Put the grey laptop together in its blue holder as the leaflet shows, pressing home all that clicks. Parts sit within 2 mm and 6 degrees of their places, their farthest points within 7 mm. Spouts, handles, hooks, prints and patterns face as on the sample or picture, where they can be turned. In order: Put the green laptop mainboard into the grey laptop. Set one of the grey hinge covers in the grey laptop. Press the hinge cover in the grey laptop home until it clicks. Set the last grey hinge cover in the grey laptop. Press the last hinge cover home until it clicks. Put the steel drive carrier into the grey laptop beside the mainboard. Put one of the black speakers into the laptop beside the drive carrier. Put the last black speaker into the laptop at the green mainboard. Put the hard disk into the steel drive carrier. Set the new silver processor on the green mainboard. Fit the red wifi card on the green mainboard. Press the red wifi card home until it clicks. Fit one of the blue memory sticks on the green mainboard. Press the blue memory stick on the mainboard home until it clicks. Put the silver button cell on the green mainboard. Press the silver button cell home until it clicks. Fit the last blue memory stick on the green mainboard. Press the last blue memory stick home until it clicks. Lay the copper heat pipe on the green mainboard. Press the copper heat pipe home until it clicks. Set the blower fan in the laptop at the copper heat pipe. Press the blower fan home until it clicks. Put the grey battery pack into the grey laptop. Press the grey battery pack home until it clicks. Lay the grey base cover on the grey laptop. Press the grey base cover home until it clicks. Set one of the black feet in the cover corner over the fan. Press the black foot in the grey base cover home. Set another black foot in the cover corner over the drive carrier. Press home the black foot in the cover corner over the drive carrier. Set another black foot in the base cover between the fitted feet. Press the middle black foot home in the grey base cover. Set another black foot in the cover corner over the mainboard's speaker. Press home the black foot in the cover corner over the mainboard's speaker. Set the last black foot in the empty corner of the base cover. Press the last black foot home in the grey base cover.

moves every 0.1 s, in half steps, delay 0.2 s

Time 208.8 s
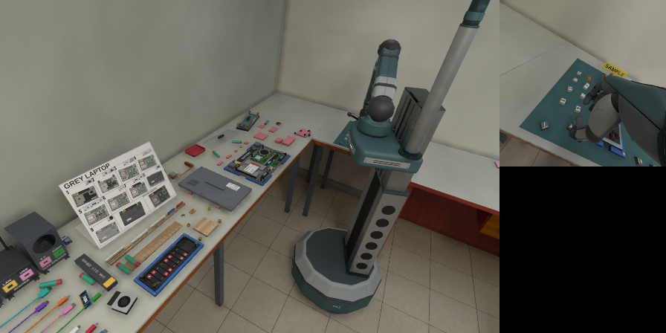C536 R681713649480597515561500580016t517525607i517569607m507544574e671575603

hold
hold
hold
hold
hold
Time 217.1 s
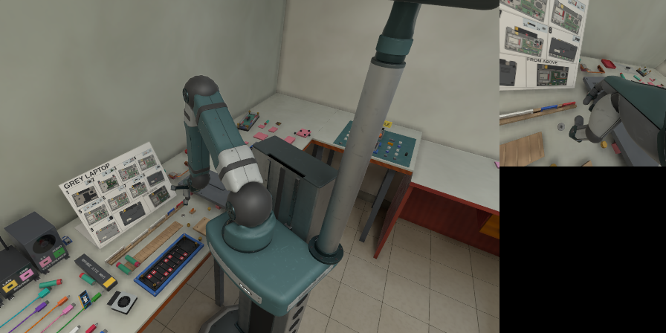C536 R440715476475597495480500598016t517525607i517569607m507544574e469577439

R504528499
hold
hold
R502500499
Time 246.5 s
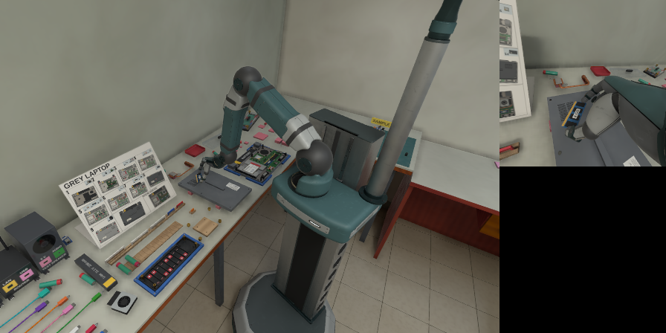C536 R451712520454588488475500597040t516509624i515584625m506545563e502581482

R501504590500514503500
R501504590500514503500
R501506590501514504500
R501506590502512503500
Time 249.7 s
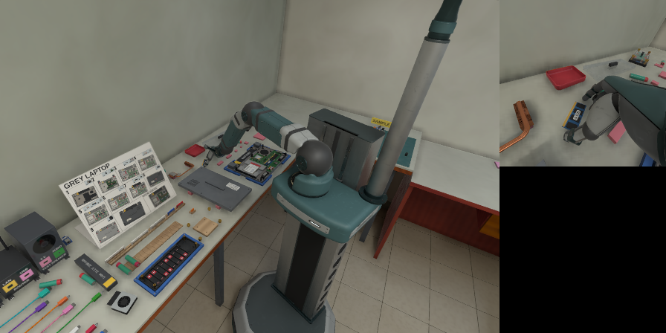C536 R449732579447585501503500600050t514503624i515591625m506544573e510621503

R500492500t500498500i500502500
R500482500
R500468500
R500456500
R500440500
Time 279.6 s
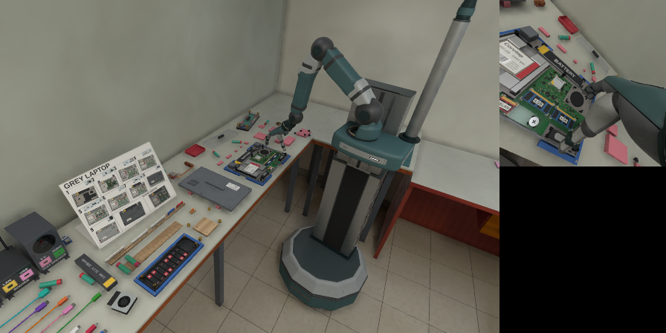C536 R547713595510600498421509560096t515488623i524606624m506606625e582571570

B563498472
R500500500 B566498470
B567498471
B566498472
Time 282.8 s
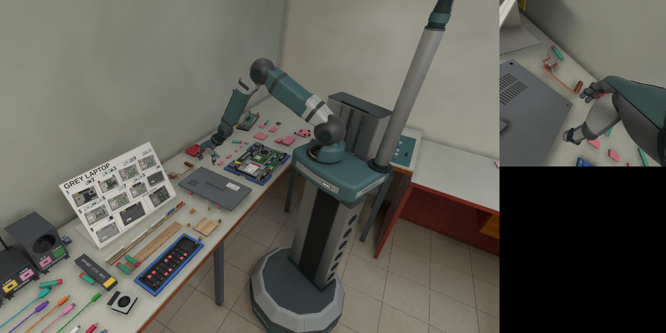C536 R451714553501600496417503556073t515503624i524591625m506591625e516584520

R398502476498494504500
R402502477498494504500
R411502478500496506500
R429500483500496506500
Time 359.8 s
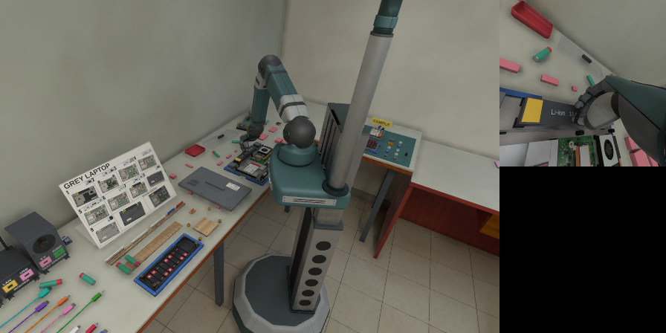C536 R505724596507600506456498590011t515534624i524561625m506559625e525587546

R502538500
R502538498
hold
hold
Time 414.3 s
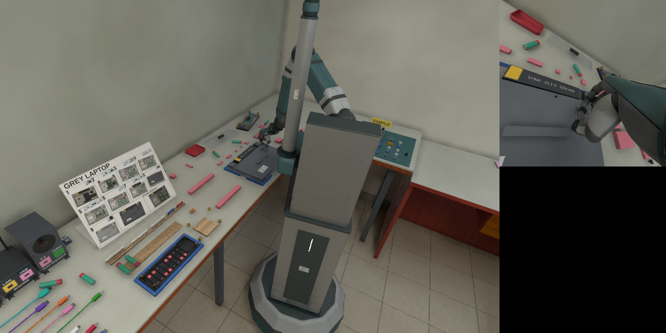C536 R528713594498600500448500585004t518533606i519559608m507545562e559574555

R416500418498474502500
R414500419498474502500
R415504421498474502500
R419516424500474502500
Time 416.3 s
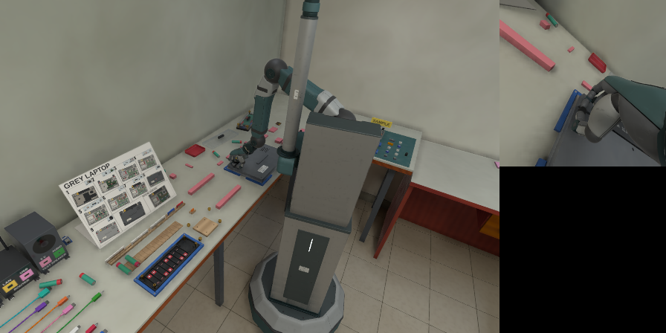C536 R492728561497600498420499560004t518533606i519559608m507545562e531588539

hold
hold
Rt499501500i500496498
Rt500501500i500499499
Rt500499500i500501500
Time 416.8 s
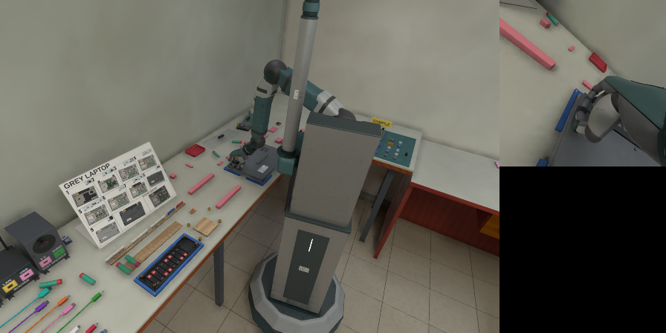C536 R492729561497600498420499560004t518533606i519559608m507545562e531590540

Rt500496501i500503500
Rt500494501i500505500
hold
Rt500499500i500504500m500499503
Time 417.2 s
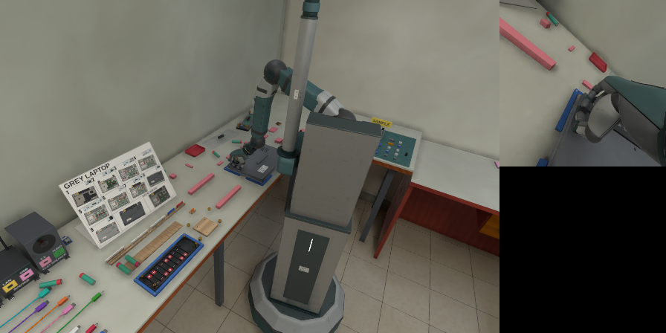C536 R492729561497600498420499560006t518532607i518560608m507545562e531590540

Rt500500499
hold
Rm500500504
Rm500500506
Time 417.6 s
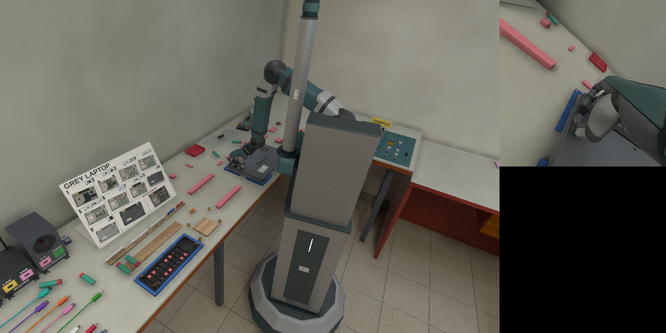C536 R492729561497600498420499560012t518528607i518565608m507544564e531590540

Ri499500500m500500506
Rm499500505
R500498500m499500504
R500488500
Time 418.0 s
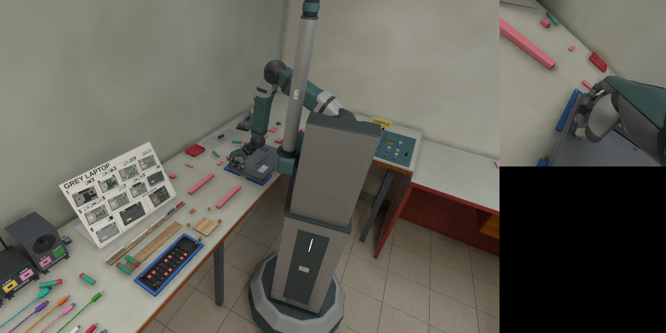C536 R492729561497600498420499560011t518528606i518566608m507544570e531590540

R502480500t500505500i501495500
R502478500
R502482500i501495500
R500486500i500495500
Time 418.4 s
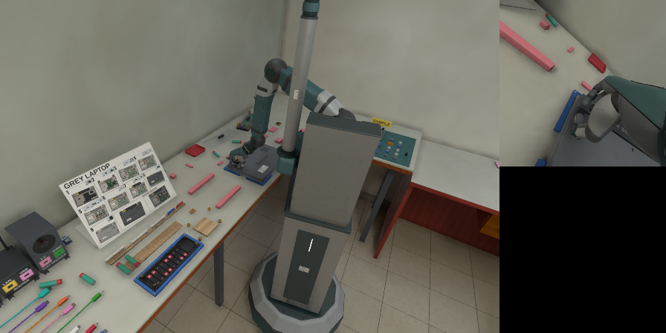C536 R492727561497600498420499560010t518529606i518565608m506543574e531588539

R500490500t500501500i500495500
R502496502t500502500i500495500
R502504502t500503500i501495500
R502510502t500503500i501495499
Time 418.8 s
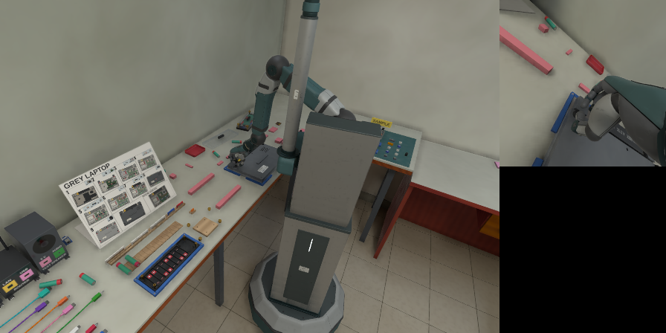C536 R492724561497600498420499560003t518533606i518558608m506543574e533585538

R502512500t500503500i501495499
R502514500t500503500
R500520500t500503500i500498500
R500522500t500504500
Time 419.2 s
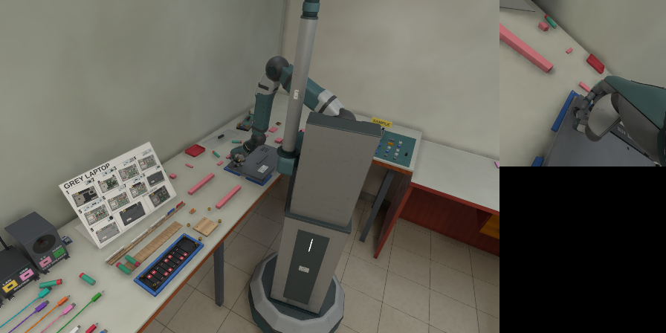C536 R493725561497600498420499560000t518536606i519553608m506543574e532586539

R502526498
R502534498t500502501
R502538498
R502540500
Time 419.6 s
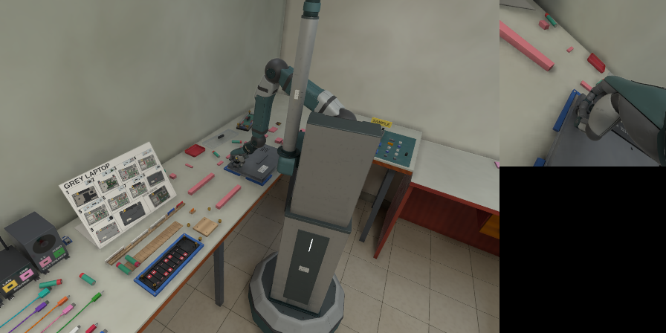C536 R493727561497600499420498560000t517540605i520551606m506544574e531589540

R502538500t500501503
Rt500498503
Rt500498502i499502502
R502534498t501499502i500501502m500500499
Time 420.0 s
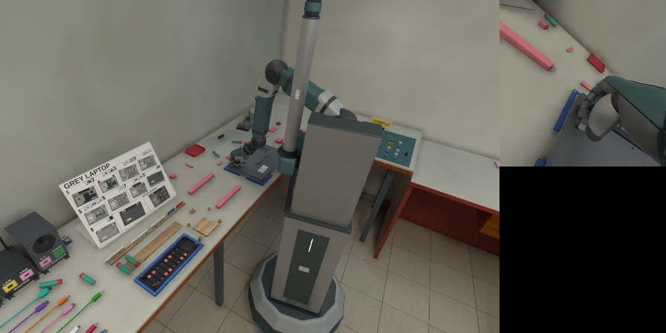C536 R492728561496600499420497560000t517539603i520551604m506544574e531589540

R502510498t501497503i499505503
R502482502t501494504i498511505
R509444509500502498500t500489505i497515504m500500501
R521416521500506500500t500491501i498512502
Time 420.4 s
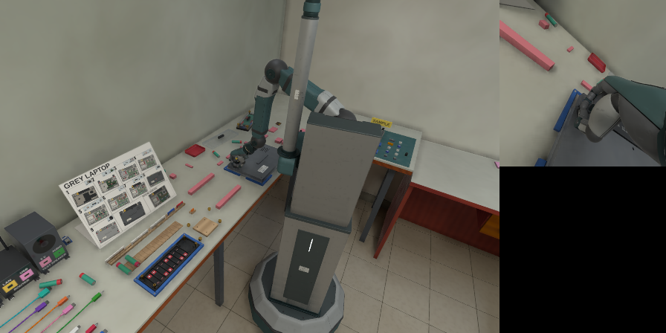C536 R492728561497600498420499560000t517538604i520552605m506544573e531589540

R544430545500514500500t499494500
R561460566500520500500t500497500
R569484578500524498500
R573494581500524498500
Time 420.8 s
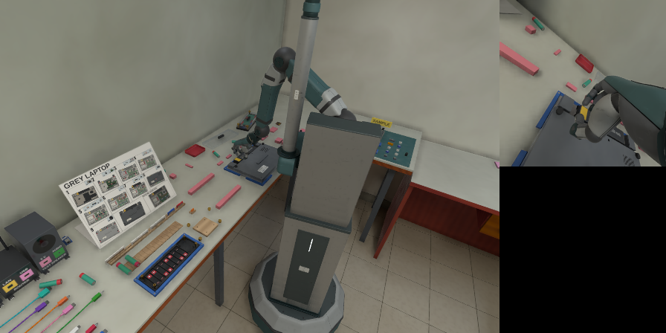C536 R499714567497600499424499565012t517528606i517566608m506544574e539577539

R576498583502524498500
R578500584502524500500
R578500582502524500500
R578500582500524498500
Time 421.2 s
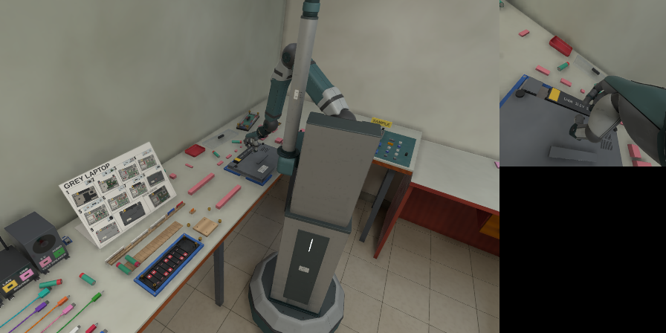C536 R513712584498600499437499578013t518527606i517567608m506544574e548575547

R578500582500524498500
R578500584502524498500
R578502582502522498500
R578500582502522498500
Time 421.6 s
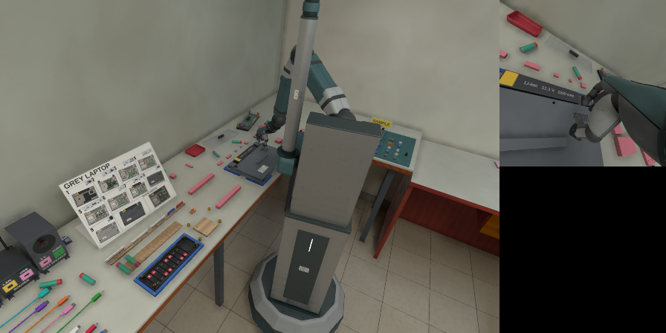C536 R529713601498600499452500588013t518527606i517567608m506544574e559575556

R577500580500522500500
R577500580500520500500
R577500580502518498500
R578498582502518498500
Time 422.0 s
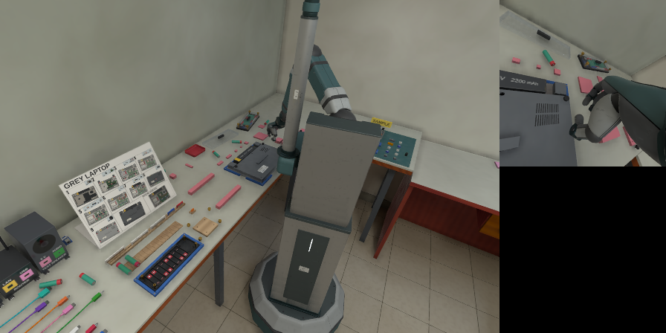C536 R545713618498600499467500594013t518527606i517567608m506544574e569577562

R577500580500518500500
R577500580500518500500
R577500580502516500500
R575500581502514498500
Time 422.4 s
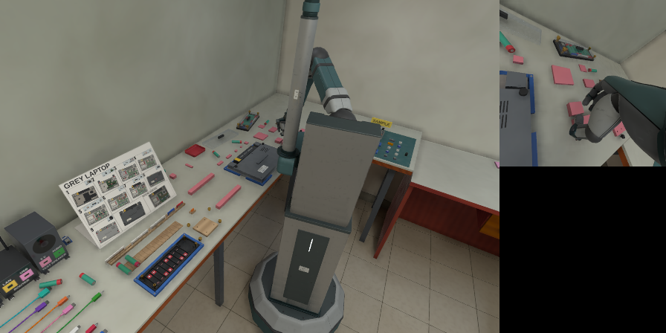C536 R560713636499600500480500598013t518527606i517567608m506544574e578581568

R575500581500514498500
R577500580500514500500
R577500578502514500500
R577500580502512500500
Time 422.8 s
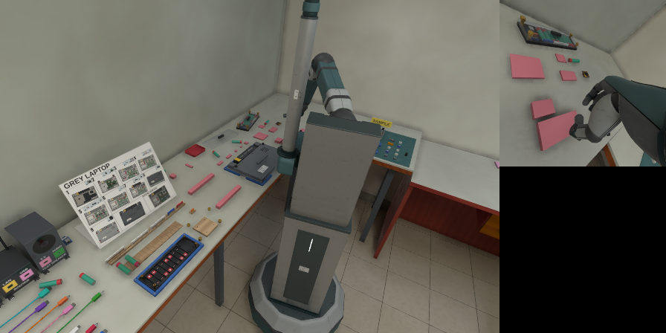C536 R576713653500600499490501600013t518527606i517567608m506544574e587588572

R577500580500512498500
R575502579500512500500
R571510575502510500500
R566520568502508500500
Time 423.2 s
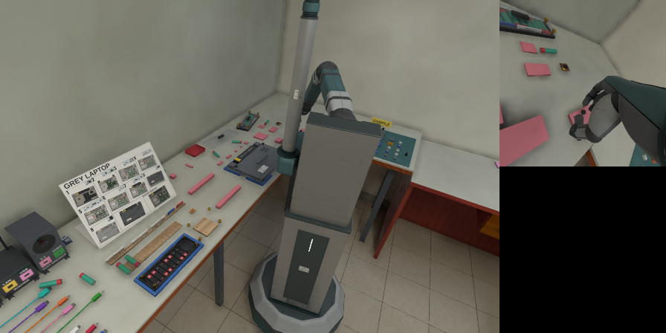C536 R592713670500600499500501600013t518527606i517567608m506544574e595598577

R547528548502506500500
R528530527
R512520511
hold
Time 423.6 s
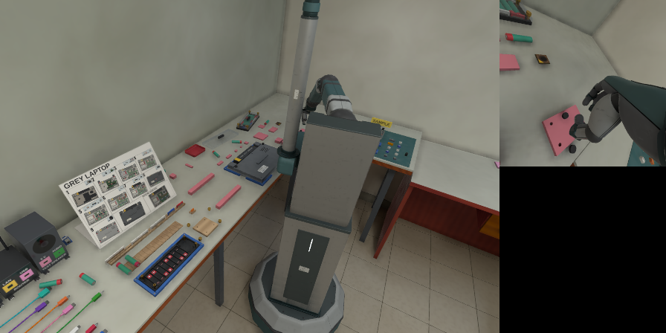C536 R603717682500600499506501600013t518527606i517567608m506544574e600614580

R500502500500500500500
hold
hold
R496522499
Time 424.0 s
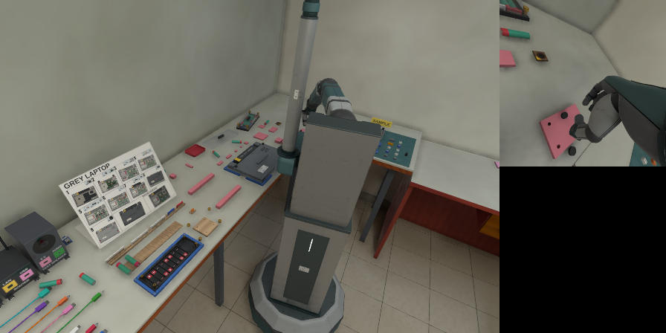C536 R604719683500600499506501600013t518527606i517567608m506544574e601618580

R492542499
R492550501500498500500
R492542501
R496534499
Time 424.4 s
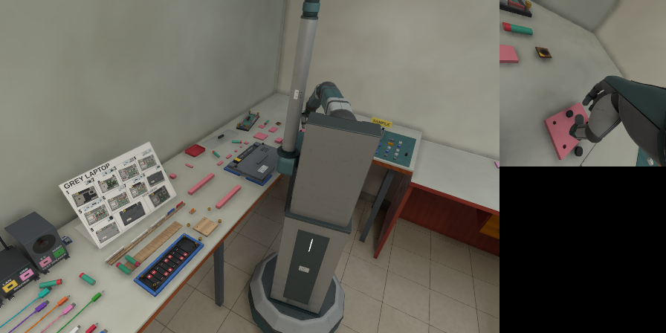C536 R603725683500600499506501600013t518527606i517567608m506544574e601622580

R498528500
R500526500
R500524500
R500514500
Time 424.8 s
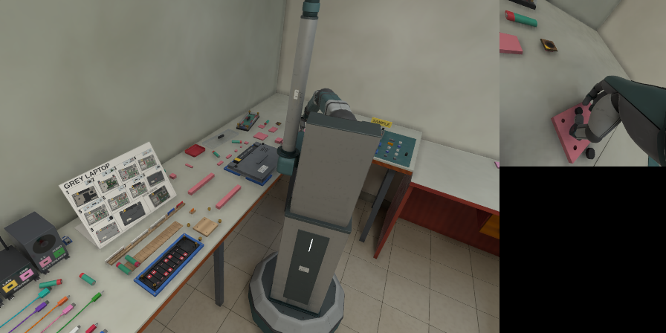C536 R602732683500600499505501600013t518527606i517567608m506544574e600630580

hold
hold
Rt500505500i500495500
hold
Ri501495500
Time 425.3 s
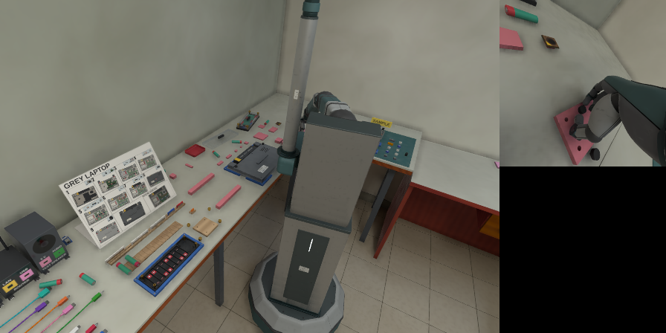C536 R602734683500600500505500600013t518527607i517566608m506544574e600634580

Ri501495500
Rt500502500
Ri500496501
Rt500503500i499501500
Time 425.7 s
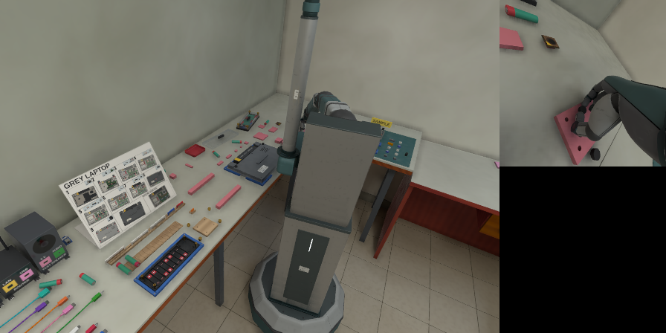C536 R602734683500600500505500600005t518532607i518561607m506544574e600634580

Rt500500499i500499499m500500499
Rt501502498i501497498m500500497
Ri501495498
Rt501503499m500500497
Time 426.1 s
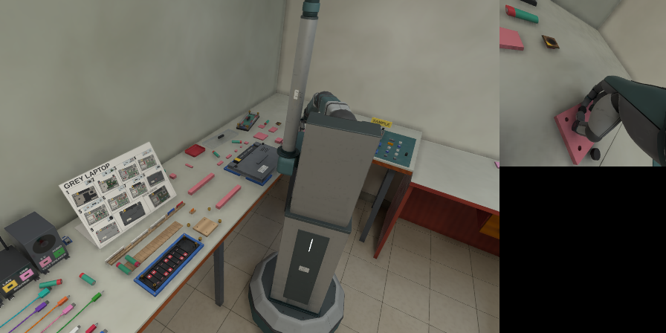C536 R602734683500600499505501600004t517533606i518560607m506544574e600634580

R500502498t500503499m500500497
Rm500500497
Rm500500497
Rm500500497
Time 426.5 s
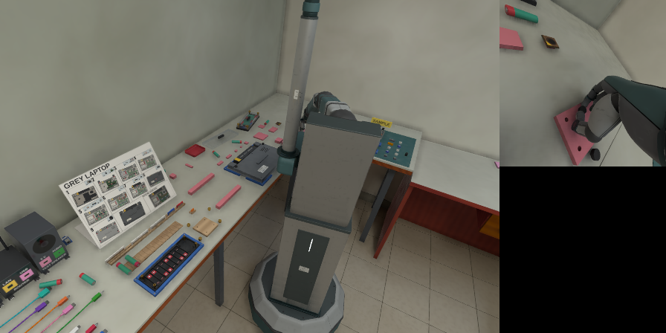C536 R602734683500600500505500600003t518533606i518560607m506544570e600634580

R500500498m500500497
R500492498m500500497
R500480498
R500460500i501495498m500501497
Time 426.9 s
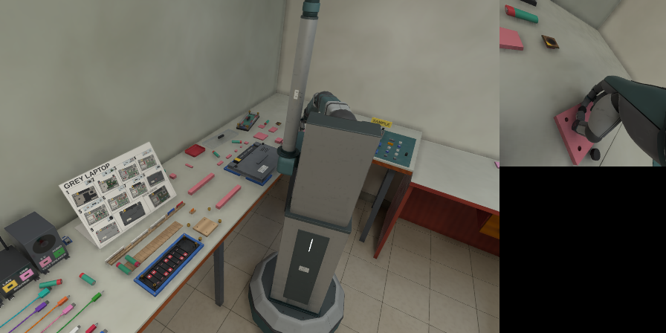C536 R602734683500600499505501600003t518533606i518560608m506544566e600634580

R497442496
R486424486500498500500i501495498
R470416470500496500500
R449430448500492500500
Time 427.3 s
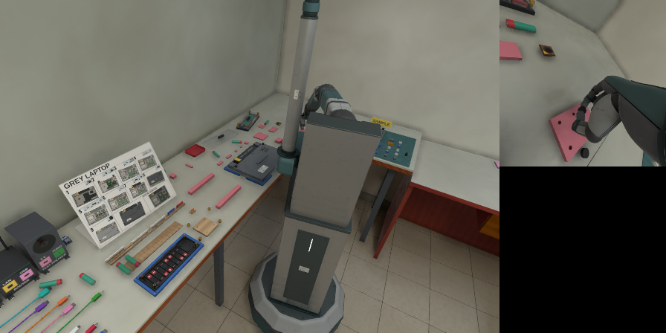C536 R601725682500600500505500600003t518533606i519559608m506545563e600625580

R432456432500490500500
R423480424500490500500
R419494420498488502500
R417500420498486500500
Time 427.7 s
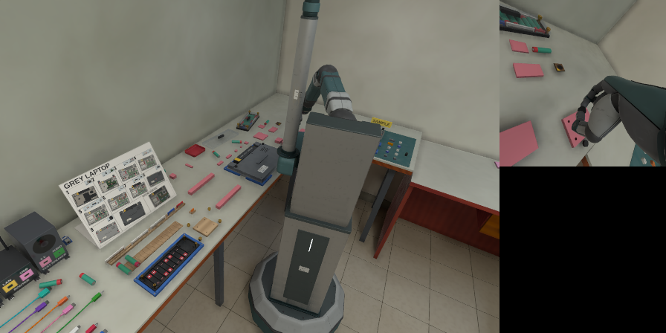C536 R590712671500600501499499600003t518533606i519559608m506545563e596602578

R419500420498486500500
R419502420500486502500
R417502420500486502500
R417500420498484500500
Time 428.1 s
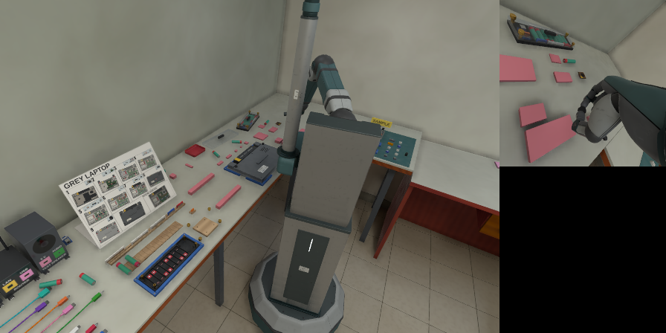C536 R573712654500600500489499599003t518533606i519559608m506545563e588590574

R417500420498482500500
R417500420500482502500
R417500420500482502500
R417500420498482502500
